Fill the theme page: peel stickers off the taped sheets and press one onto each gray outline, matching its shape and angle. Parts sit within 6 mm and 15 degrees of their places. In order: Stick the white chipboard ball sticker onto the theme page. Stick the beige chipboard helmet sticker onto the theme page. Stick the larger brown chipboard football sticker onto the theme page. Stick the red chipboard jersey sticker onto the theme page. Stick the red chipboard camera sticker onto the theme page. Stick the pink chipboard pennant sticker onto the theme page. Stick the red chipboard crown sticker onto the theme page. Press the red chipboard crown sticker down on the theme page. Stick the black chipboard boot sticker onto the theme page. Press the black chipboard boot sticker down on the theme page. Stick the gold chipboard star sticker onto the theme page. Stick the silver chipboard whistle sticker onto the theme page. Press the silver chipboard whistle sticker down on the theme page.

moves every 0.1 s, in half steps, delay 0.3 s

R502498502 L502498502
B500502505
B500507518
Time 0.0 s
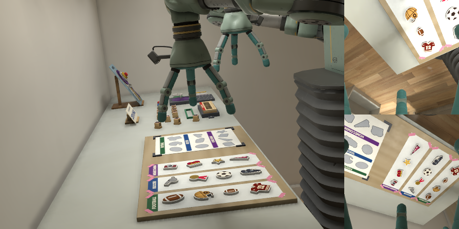C513 R546537564500600500501500400142t500418647i571541647m429541647e546498631 L508548477500600500499500600142t500582647i571459647m429459647e563496434

B501514537
B501521554
L504500488 B501526565
B501528570
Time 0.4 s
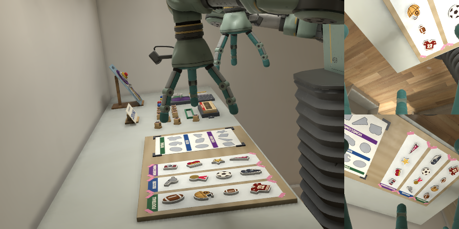C513 R545537561500600500503500400142t500418647i571541647m429541647e544498628 L510548473500600500496500600142t500582647i571459647m429459647e565496432

B501527568
L505494506 B500523561
B500518547
B500511530
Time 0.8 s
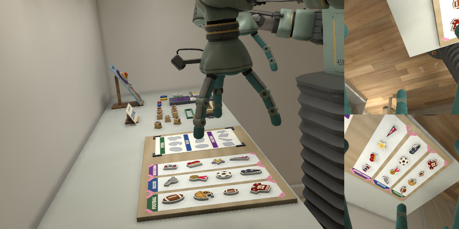C513 R544537531500600500521500402142t500418647i571541647m429541647e532498602 L525548438501600500479500598142t500582647i571459647m429459647e585496411

hold
hold
hold
hold
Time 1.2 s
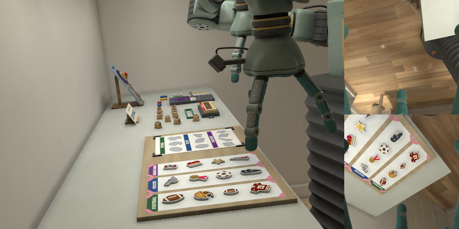C513 R547537514500600500533501405142t500418647i571541647m429541647e525498579 L539548419500600501467499595142t500582647i571459647m429459647e604496398

hold
hold
hold
hold
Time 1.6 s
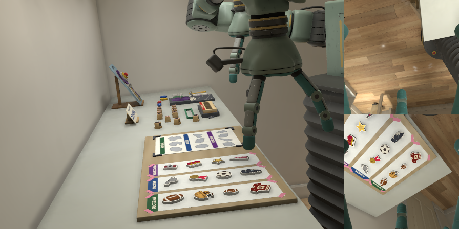C513 R546537515500600500532500405142t500418647i571541647m429541647e525498579 L538548421500600500468500595142t500582647i571459647m429459647e605496398

hold
E499500
E486503
E458509
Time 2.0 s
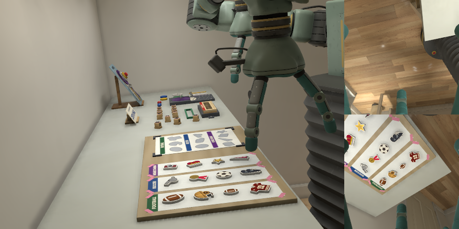C513 R547537515500600500532500405142t500418647i571541647m429541647e525498578 L538548420500600500468500595142t500582647i571459647m429459647e605496397

E425516
E401520
E398521
E418517
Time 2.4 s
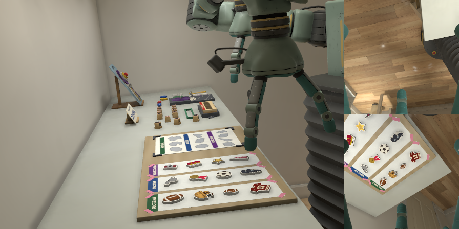C513 R546537515500600500532500405142t500418647i571541647m429541647e525498578 L538548420500600500468500595142t500582647i571459647m429459647e605496397

hold
hold
hold
hold
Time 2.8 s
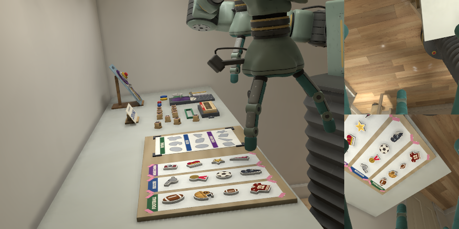C513 R546537515500600500532500405142t500418647i571541647m429541647e525498578 L538548420500600500468500595142t500582647i571459647m429459647e605496397

hold
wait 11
R498508502500490500500t500507500i494496500m506496500
R492522503500476500500t500512500i490494500m510494500
R480546502500452500500t500511500i490494500m510495500
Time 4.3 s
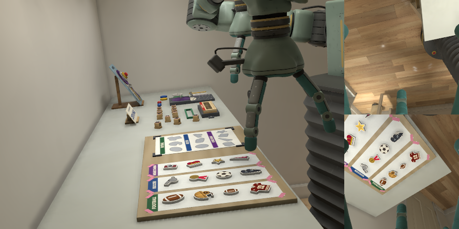C513 R546537515500600500532500405142t500418647i571541647m429541647e525498578 L538548420500600500468500595142t500582647i571459647m429459647e605496397

R470566503500432500500t500509499i491495499m509495499
R462584501500414500500t500506500i491495500m509495500
R458592502500404500500t500505500i490495500m509494500
R458598502498400500500t500505500i490494500m510494500
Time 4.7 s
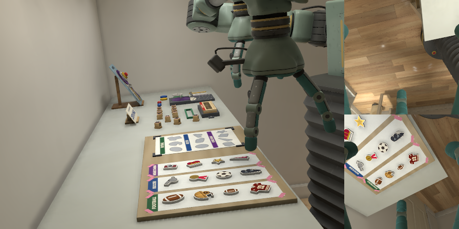C513 R545541515500600500546500411123t500430647i560534647m440535647e525499579 L538548420500600500468500595142t500582647i571459647m429459647e605496397

R456598502498398500500t500507500i490494500m510494500
R458600502498398500500t500508500i490494500m510494500
R456600504500396502500t500508500i490494498m510494498
R456600504500396502500t500508500i490494494m510494494
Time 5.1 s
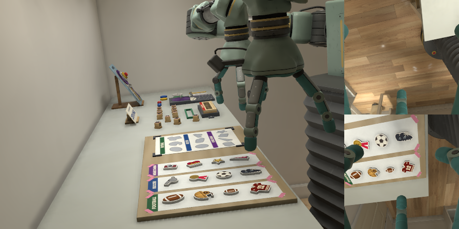C513 R539554515500600501579500439104t500437647i550529647m450529647e524505582 L538548420500600500468500595142t500582647i571459647m429459647e605496397

R456598502498396502500t500509500i490494490m510494490
R458596502498400500500t500509500i490494488m511494488
R460590501498408500500t500511494i496498494m504498494
R468578503500424500500t500512490i497498495m504498495
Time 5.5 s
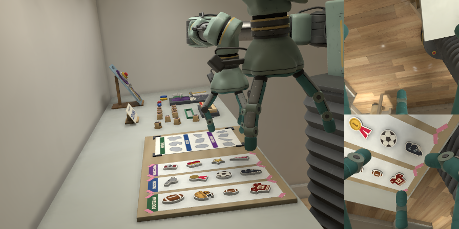C513 R532570515500600501599500490077t500447647i537521645m463521645e523511584 L538548420500600500468500595142t500582647i571459647m429459647e605496397

R476564502500444502500t500512488i498499498
R488548501500466502500t500510495i496498497m504498497
R496536500t500508500i489494495m511494495
R500522502t500498502i500501500m500500501
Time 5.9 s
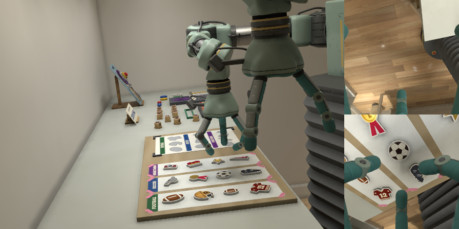C513 R524586515500600500590500544052t500463639i528516633m472516633e523517585 L538548420500600500468500595142t500582647i571459647m429459647e605496397

Rt500499497i503502502m497502502
Rt500498496
Rt500501497
Rt500500498i501500500
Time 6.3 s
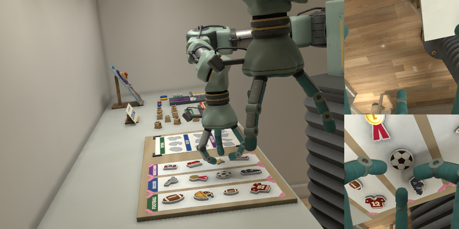C513 R523592515500600500585500553040t500469637i523513631m477513631e523520584 L538548420500600500468500595142t500582647i571459647m429459647e605496397

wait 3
R502496502
hold
R502494502
hold
R502496502
hold
hold
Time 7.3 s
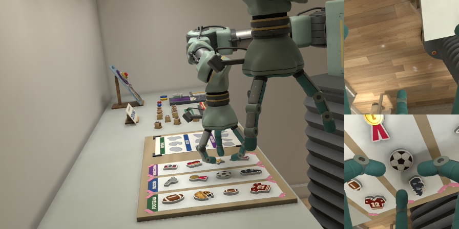C513 R523592515500600500585500553046t500469632i527515633m474516633e523521584 L538548420500600500468500595142t500582647i571459647m429459647e605496397

R502512502
R500526500
R498540500500498500500
R498546500
R498542500
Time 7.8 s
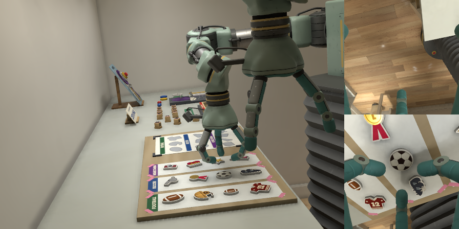C513 R523592515500600500585500553046t500469632i527515633m474516633e523520584 L538548420500600500468500595142t500582647i571459647m429459647e605496397

R502538502
R502530502
R502524502
R502516502
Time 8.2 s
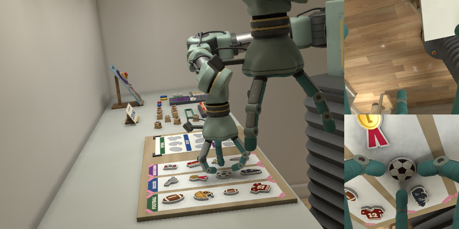C513 R523600514500600500584500554046t500469632i527515633m474516633e523525583 L538548420500600500468500595142t500582647i571459647m429459647e605496397

hold
hold
hold
Rm499500500
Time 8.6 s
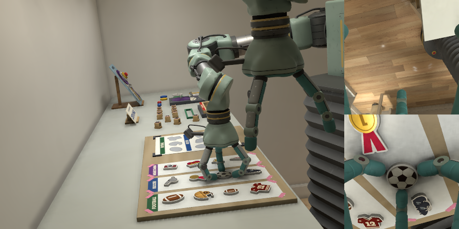C513 R523604514500600500584500554046t500469632i527515633m474516633e523528583 L538548420500600500468500595142t500582647i571459647m429459647e605496397

hold
Rt500504500i496498500m504497500
Rm504498500
Ri496498500m504498500
Rt500505500i500501500m504498500
Rt500501500i499500500m501500500
Rt500502499i496498498m503498498
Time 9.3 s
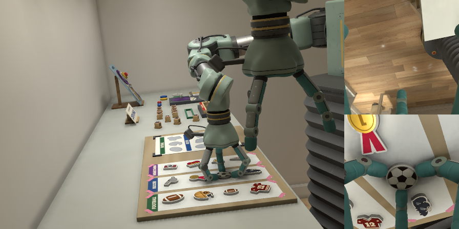C513 R523604515500600500584500554039t500472632i524514633m477513632e523528583 L538548420500600500468500595142t500582647i571459647m429459647e605496397

Rt500503498i492495497m506496497
Ri494496497m505497497
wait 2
R500494502
R500488502m505497498
R500476502i494497497
R500466504t500504498
R500452518500506500500m506498497
R498444540500512500500
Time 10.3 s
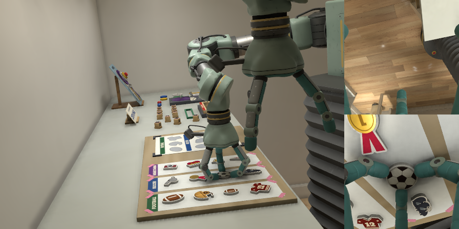C513 R523604515500600500584500554037t500473632i523513632m478513632e523528583 L538548420500600500468500595142t500582647i571459647m429459647e605496397

R493440577500522500500
R488444612500530500500
R482450642500538500500m506497497
R480458658500544500500i493497497
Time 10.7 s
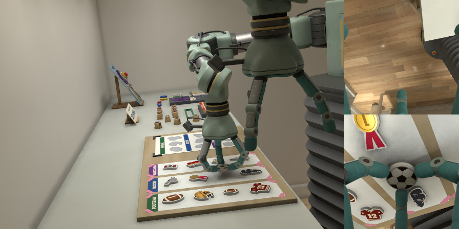C513 R523598516500600500586500552037t500474632i523513632m478513632e523524585 L538548420500600500468500595142t500582647i571459647m429459647e605496397

R480466666500546498500
R481474668500546500500
R481480668500546500500
R482484666500546500500
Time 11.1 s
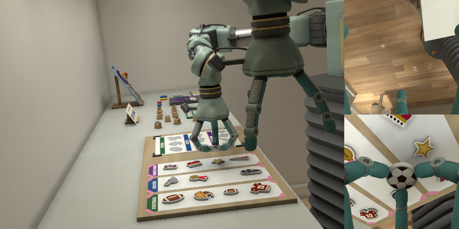C513 R520590535499600500594500535037t500474632i523513632m478513632e527519605 L538548420500600500468500595142t500582647i571459647m429459647e605496397

R482488660500544500500
R483492650502542500500
R487498624502534500500
R490506591502526500500
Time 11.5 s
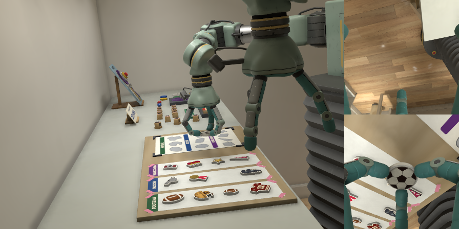C513 R517586561500600500599500511037t500474632i523513632m478513632e539518628 L538548420500600500468500595142t500582647i571459647m429459647e605496397

R495516553
R498522526
R501518508
hold
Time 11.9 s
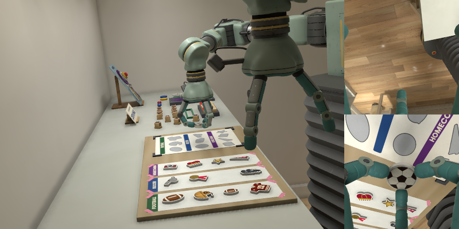C513 R514586583500600500600500491037t500474632i523513632m478513632e551518642 L538548421500600500468500595142t500582647i571459647m429459647e605496397

hold
hold
hold
hold
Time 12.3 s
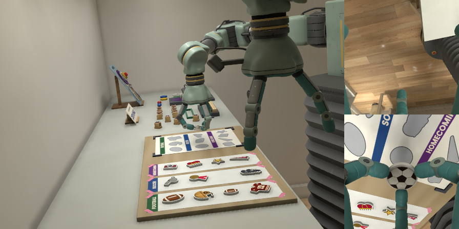C513 R513589586500600500599500488037t500474632i523513632m478513632e553520644 L538548421500600500468500595142t500582647i571459647m429459647e605496398

hold
R502496496
hold
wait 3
R504518500
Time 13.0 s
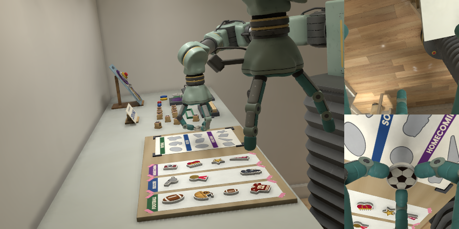C513 R513589586500600500599500488037t500474632i523513632m478513632e552520644 L538548421500600500468500595142t500582647i571459647m429459647e605496398

R504538500
R504556502
R502560500
R502554500
R502544500
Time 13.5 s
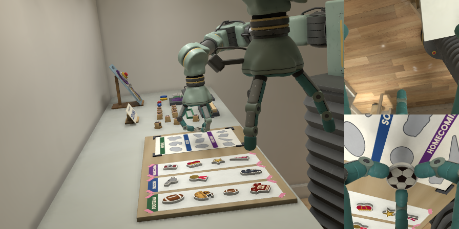C513 R514591585500600500599500488037t500474632i523513632m478513632e552521643 L538548421500600500468500595142t500582647i571459647m429459647e605496397

R502532500
R502520500
R502510500
hold
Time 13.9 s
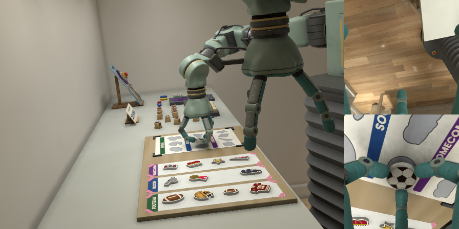C513 R514600586500600500599500488037t500474632i523513632m478513632e551524643 L538548421500600500468500595142t500582647i571459647m429459647e605496397

hold
hold
Rt500503499i495497498m505498498
Rt500501499i498499499m502499499
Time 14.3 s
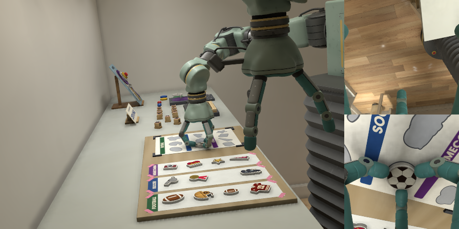C513 R513603586500600500599500488037t500474632i523513632m478513632e551525642 L538548421500600500468500595142t500582647i571459647m429459647e605496397

Rt500499500i501500500m499500500
Rt500498500i502501500m498501500
Rt500497500i503502500m497502500
Rt500497500
Rm498502500
Rt500498500m498501500
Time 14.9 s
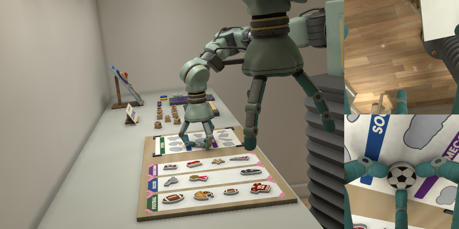C513 R513603586500600500599500488040t500472632i525514632m476513632e551525642 L538548421500600500468500595142t500582647i571459647m429459647e605496397

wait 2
R502496500t500500501
R502484500t500500501
R500472502
R495468516
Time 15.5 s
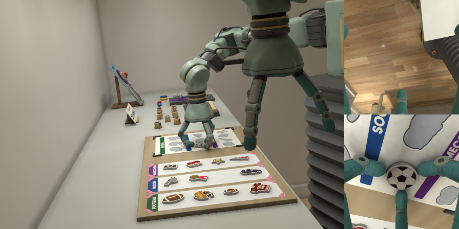C513 R513603586500600500599500488047t500469632i527516632m473515632e551525642 L538548421500600500468500595142t500582647i571459647m429459647e605496397

R489476531
R485490539
R487502537
R492512525
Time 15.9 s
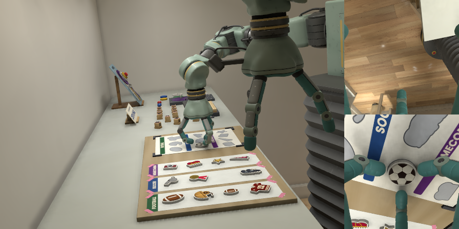C513 R513600587500600500599500488047t500469633i527516632m473515632e552524643 L538548421500600500468500595142t500582647i571459647m429459647e605496397

R497518512e496500496
R500514504
hold
R502502500
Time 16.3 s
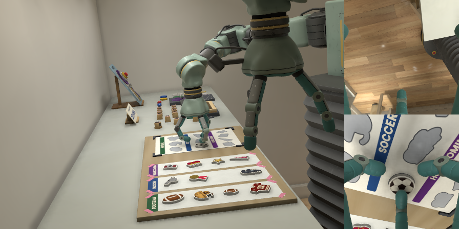C513 R511601592500600500599500488047t500469633i527516632m473515632e554524645 L538548421500600500468500595142t500582647i571459647m429459647e605496397

Rm499500501
Rm499501502
hold
R502492500
R502478500
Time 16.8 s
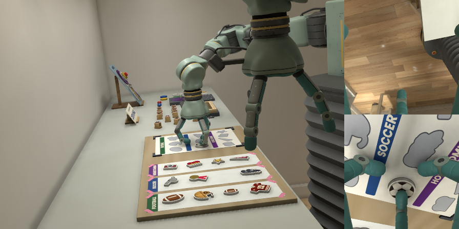C513 R511602592500600500599500488046t500469633i527516632m473515631e554524645 L538548421500600500468500595142t500582647i571459647m429459647e605496398

R501466490m498501502
R502458472500502500500m499500501
R500458436500504500500m500500499
R499462396500508500500
R498466360500510500500
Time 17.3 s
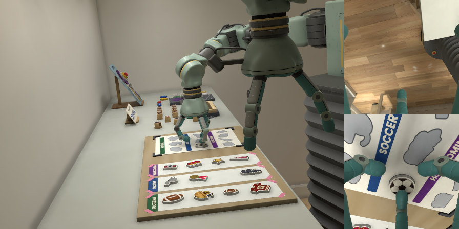C513 R510600592500600500599500488047t500469633i527516632m472516633e554523645 L538548421500600500468500595142t500582647i571459647m429459647e605496398

R498472336500512500500
R497474324500514500500
R498478319500514500500
R498480317500514500500
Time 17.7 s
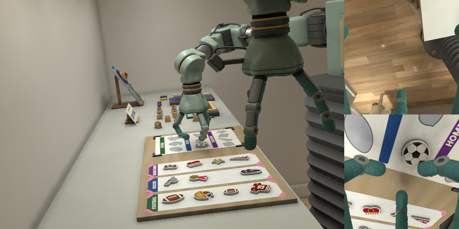C513 R510594576500600500599500484047t500469633i527516632m472516632e547522638 L538548421500600500468500595142t500582647i571459647m429459647e605496398

R500484317500514500500e428498338
R498486315500514500500e439498329
R498488317500514500500e453500327
R498490317498514500500
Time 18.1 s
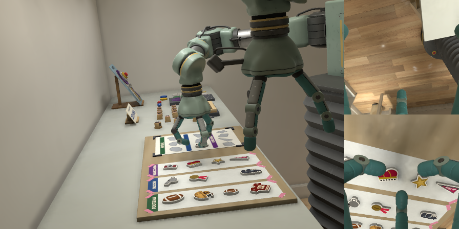C513 R509591548500600500597500477047t500469633i527516632m472516632e533522617 L538548420500600500468500595142t500582647i571459647m429459647e605496397

R498492317498514502500
R498494321498514502500
R497496330500514502500
R499498352498512500500
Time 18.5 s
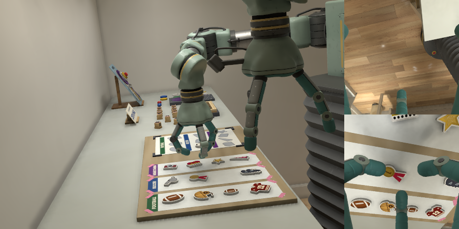C513 R508589519501600501595500469047t500469633i527516632m472516632e524522591 L538548420500600500468500595142t500582647i571459647m429459647e605496397

R500504384498510500500
R501510424
R501518462
R501518486
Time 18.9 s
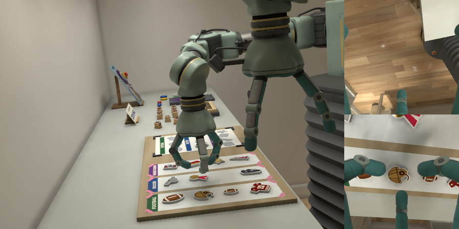C513 R508589493501600501593500462047t500469633i527516632m472516632e524523564 L538548420500600500468500595142t500582647i571459647m429459647e605496397

R500514500
hold
hold
hold
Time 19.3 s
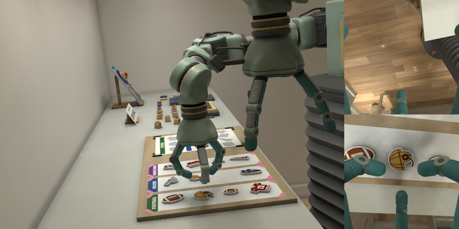C513 R507592485501600500592500461047t500469633i527516632m472516632e526525554 L538548420500600500468500595142t500582647i571459647m429459647e605496397

hold
hold
hold
hold
R503498506
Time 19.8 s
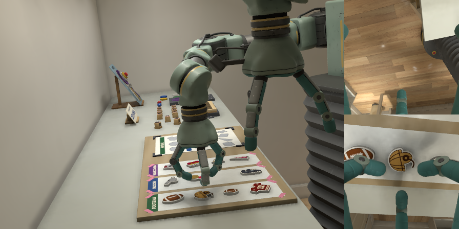C513 R507593485500600500592500461047t500469633i527516632m472516632e526526553 L538548420500600500468500595142t500582647i571459647m429459647e605496397

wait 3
R500496504
hold
R500498504
R500510504
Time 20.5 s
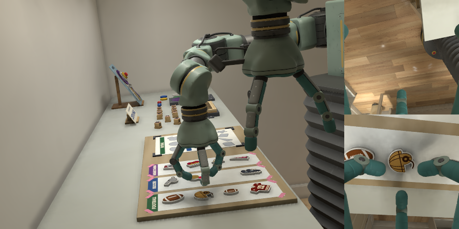C513 R507593486500600500592500461047t500469633i527516632m472516632e526526554 L538548420500600500468500595142t500582647i571459647m429459647e605496397

R500524502
R500536502
R500542502
R500540502
R502536502
R502526502
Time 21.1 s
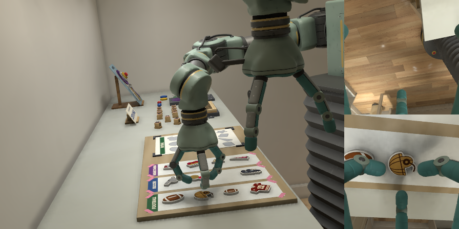C513 R507596486500600500592500461047t500469633i527516632m472516632e526528554 L538548420500600500468500595142t500582647i571459647m429459647e605496397

R502520504
R502512504
hold
hold
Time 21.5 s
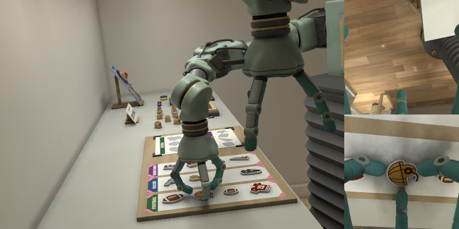C513 R507602486500600500592500461047t500469633i527516632m472516632e527532553 L538548420500600500468500595142t500582647i571459647m429459647e605496397

hold
Rt500503500i496498500m504497500
hold
Rt500503500i496498500m504498500
Rt500506500i501500500m500501500
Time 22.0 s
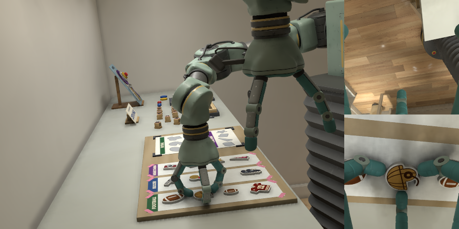C513 R507604486500600500592500461047t500469633i527516632m472516632e527533553 L538548420500600500468500595142t500582647i571459647m429459647e605496397

Rt500503499i498499499m502499499
Rt500504498i495497497m506497497
Rt500505497i491494496m509494496
R502498502m508495496
Ri492495497
hold
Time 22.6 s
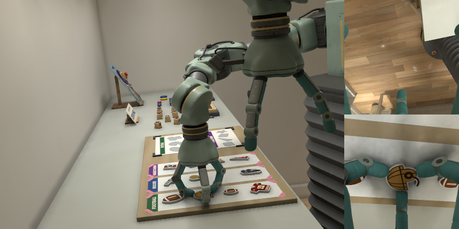C513 R507604486500600500592500461041t500473633i525515632m475515632e527533553 L538548420500600500468500595142t500582647i571459647m429459647e605496397

hold
R500494502
R502488502
R502476502
R501466506
R500458522500502500500
R496454545500506500500
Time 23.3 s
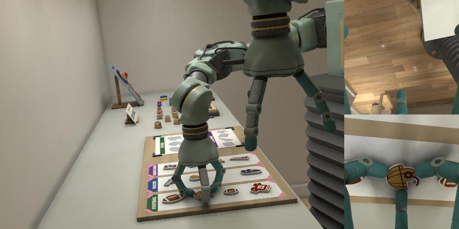C513 R507604486500600500592500461039t500473632i524514632m476513632e527533553 L538548420500600500468500595142t500582647i571459647m429459647e605496397

R491452583500510500500
R486454618500514500500
R483458648500516500500
R480462666500518500500
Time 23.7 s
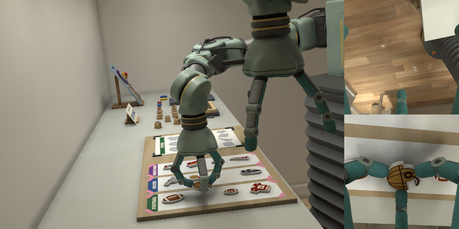C513 R506597489500600500591500459039t500473632i524514632m476513632e526529556 L538548420500600500468500595142t500582647i571459647m429459647e605496397

R479468674500520500500
R479472676500520500500
R479476676500520500500
R479478676502520500500
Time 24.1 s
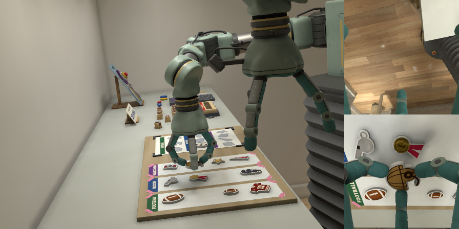C513 R503591511500600500588500452039t500473632i524514632m476513632e523525576 L538548420500600500468500595142t500582647i571459647m429459647e605496397

R481482676502520498500
R481484676502520498500i492496496m507497497
R479486676500520500500
R479490674500520500500
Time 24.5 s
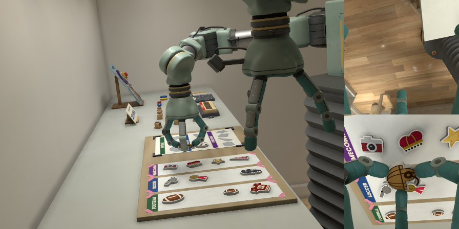C513 R500588539499600500582500442039t500473632i524514632m476513632e526522601 L538548420500600500468500595142t500582647i571459647m429459647e605496397

R479492674500520500500
R481494672502518500500
R481494668502518500500
R484496658502518500500
